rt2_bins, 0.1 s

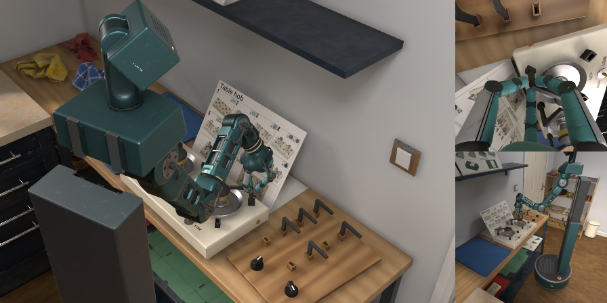R 526 -36 142, -3 6 -100, -43 90 7, 14, tips 0 -15 152, 14 8 152, -13 8 152. Base. Camera -655 -604 1343, 68 38 -63, 49 -87 0

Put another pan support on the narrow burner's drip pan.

0 126 122 134 127 128 127 192 128 128 128 128 128 128 128 128 128 128 128 128
